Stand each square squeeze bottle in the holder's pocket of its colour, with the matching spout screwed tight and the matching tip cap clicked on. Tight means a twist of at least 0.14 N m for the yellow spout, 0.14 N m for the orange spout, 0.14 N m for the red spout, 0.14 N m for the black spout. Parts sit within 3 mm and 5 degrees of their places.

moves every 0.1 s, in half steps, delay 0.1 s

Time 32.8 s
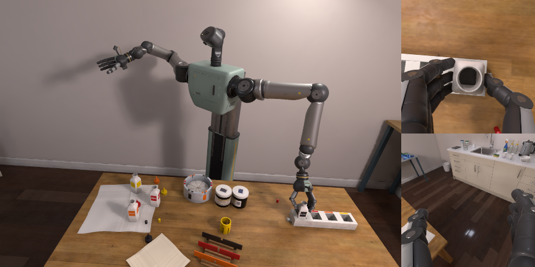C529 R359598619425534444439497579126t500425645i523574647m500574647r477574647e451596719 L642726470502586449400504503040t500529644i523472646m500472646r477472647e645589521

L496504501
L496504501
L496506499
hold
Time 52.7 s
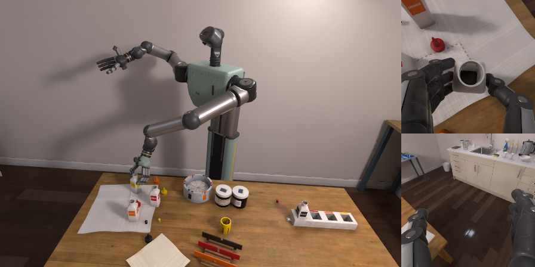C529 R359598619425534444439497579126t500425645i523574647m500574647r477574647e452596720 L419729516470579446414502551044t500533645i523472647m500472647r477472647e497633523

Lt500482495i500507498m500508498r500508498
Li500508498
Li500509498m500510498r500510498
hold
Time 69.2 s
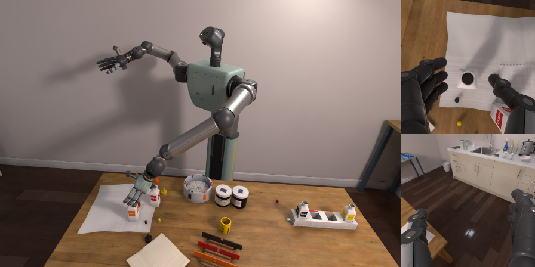C529 R359598619425534444439497579126t500425645i523574647m500574647r477574647e452596720 L426710464443582498499502600065t500542645i523459646m500459647r477459647e531611483

L504534501t500498500i500501500m500501500r500501500
L504544501500502500500t500492500i500504500m500504500r500504500
L504546501t500498500r500502500
L504546501t500496500r500503499
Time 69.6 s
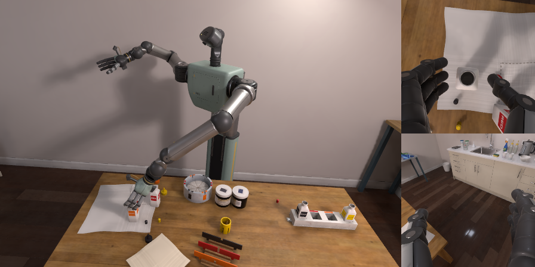C529 R359598619425534444439497579126t500425645i523574647m500574647r477574647e452596720 L426716464443582498500502600061t500540645i523461646m500461647r477461647e529615485

L504544501t500501500r500501500
L504538499r500501500
L502528501t500501500
L502514501
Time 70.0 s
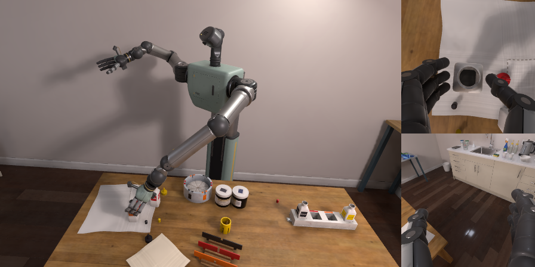C529 R359598619425534444439497579126t500425645i523574647m500574647r477574647e452596720 L427726464443582499500502600057t500538645i523463646m500463647r477463647e526622488

hold
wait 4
L504498499
hold
hold
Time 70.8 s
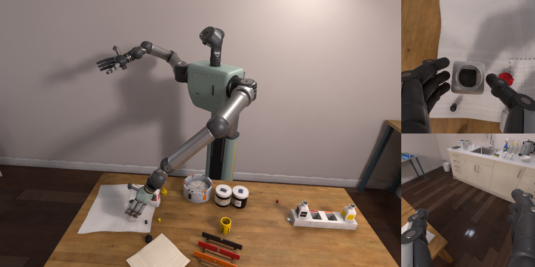C529 R359598619425534444439497579126t500425645i523574647m500574647r477574647e452596720 L427728464443582498500502600057t500538645i523463646m500463647r477463647e526623488

hold
Lt500497500i500503500m500504500r500504500
Lt500495500i500505500m500505500r500505500
Lm500505500r500505500
Lt500495500i500505500m500505500r500505500
Lt500495500i500505500m500505500r500505500
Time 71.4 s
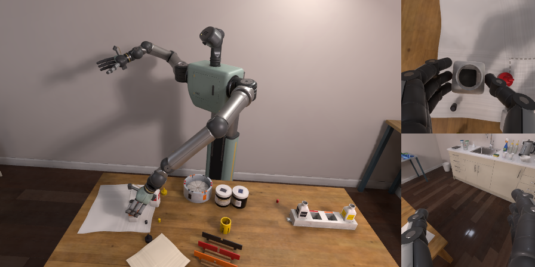C529 R359598619425534444439497579126t500425645i523574647m500574647r477574647e452596720 L427728464443582498500502600049t500534645i523467646m500468647r477468647e526623488

Lt500495500i500505500m500505500r500505500
Lt500499500i500505500m500505500r500506500
Lt500497500i500501500m500502500r500502500
Lt500490498i500503499m500504499r500504499
Lt500483495i500505498m500506498r500506498
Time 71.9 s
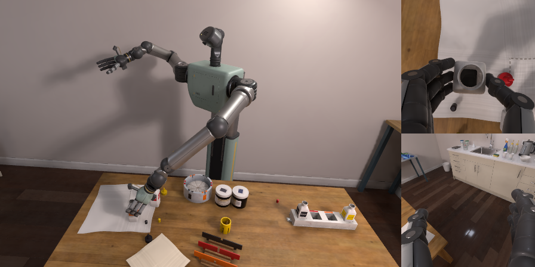C529 R359598619425534444439497579126t500425645i523574647m500574647r477574647e452596720 L427728464443582498500502600043t500533645i523471647m500472647r477472647e526623488

Lt500482495i500507499m500508498r500508498
Lt500483495i500509499m500509498r500509498
Lm500510498
Li500509498r500510498
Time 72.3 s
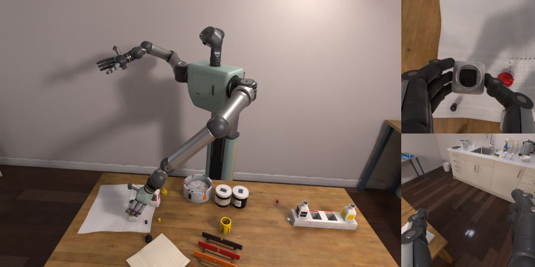C529 R359598619425534444439497579126t500425645i523574647m500574647r477574647e452596720 L427728464443582498500502600040t500530644i523472647m500472647r477472647e526623488

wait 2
L509474496500498500500
L521448491500492500500
L544436475499480502500
L570438466500470500500
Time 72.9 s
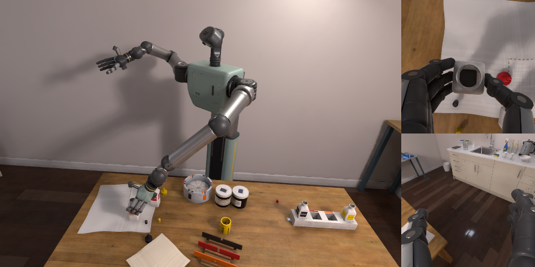C529 R359598619425534444439497579126t500425645i523574647m500574647r477574647e452596720 L428723463443582497497502600040t500530644i523472647m500472647r477473647e529619485

L584442459500464500500
L589450456500460500500e572452472
L595462458500460500500
L598470461500460500500
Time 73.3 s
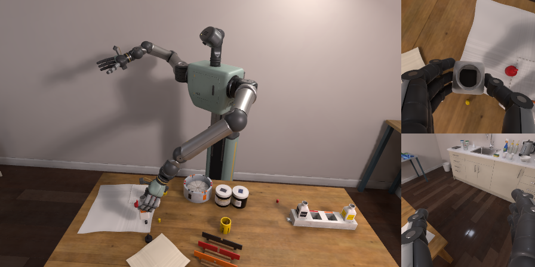C529 R359598619425534444439497579126t500425645i523574647m500574647r477574647e452596720 L445711454446582481471502596040t500530644i523472647m500472647r477473647e546607477

L600480464500464500500
L602486462500468500500
L606492463500468500500
L605496467500468500500
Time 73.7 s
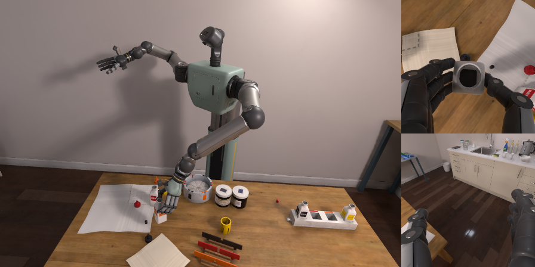C529 R359598619425534444439497579126t500425645i523574647m500574647r477574647e452596720 L467706445453582467445502584040t500530644i523472647m500472647r477473647e563603474

L607498468501466498500
L606498472500466500500
L605498475500466500500e576516511
L608498476500464500500e573514514
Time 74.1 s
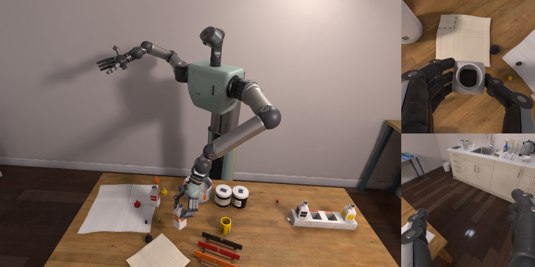C529 R359598619425534444439497579126t500425645i523574647m500574647r477574647e452596720 L490706438463582457426502567040t500530644i523472647m500472647r477473647e579602475

L610500479500464500500
L607498482500464500500
L608500485501464498500
L608500487501464498500e561514521
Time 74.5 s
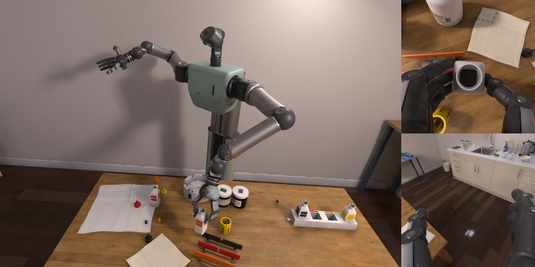C529 R359598619425534444439497579126t500425645i523574647m500574647r477574647e452596720 L514706432476582448410502544040t500530644i523472647m500472647r477473647e595604478

L609498489498464499500e559510525
L612498494498464499500e555502526
L611498496500464500500
L608500499500466500500
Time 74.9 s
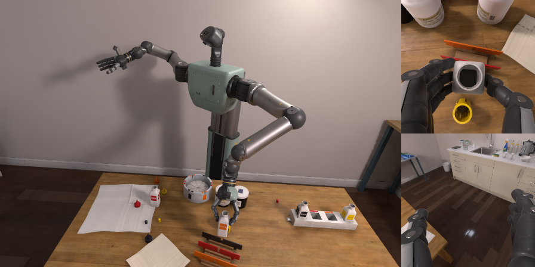C529 R359598619425534444439497579126t500425645i523574647m500574647r477574647e452596720 L539705429491582443402502518040t500530644i523472647m500472647r477473647e609605484

L608498501501466498500
L609498506501464498500
L609498506498464499500
L607498509498464499500
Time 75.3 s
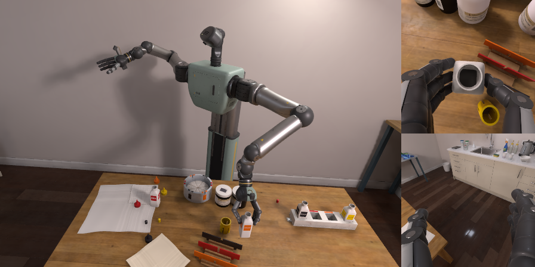C529 R359598619425534444439497579126t500425645i523574647m500574647r477574647e452596720 L563706429506582443400502492040t500530644i523472647m500472647r477473647e620606491

L608498514500464500500
L608498516500464500500
L609500518501464498500
L609500520501464498500
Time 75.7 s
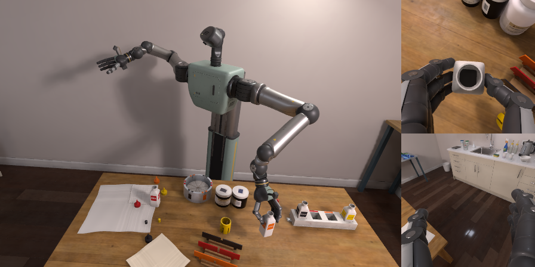C529 R359598619425534444439497579126t500425645i523574647m500574647r477574647e451596719 L587706432521582447406501465040t500530644i523472647m500472647r477473647e630606499

L608498522500464500500
L607498526500464500500e532504540
L606498530501464498500e529508537
L605498532501464498500
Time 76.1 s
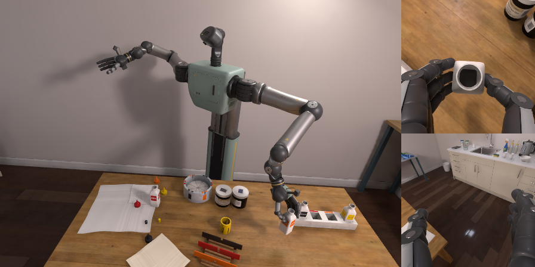C529 R359598618425534444439497579126t500425645i523574647m500574647r477574647e451596719 L611706436535582455419502441040t500530644i523472647m500472647r477473647e637606507

L602498535498464499500
L604498537498464499500
L601498539501468498500
L602498543501470498500e523506544
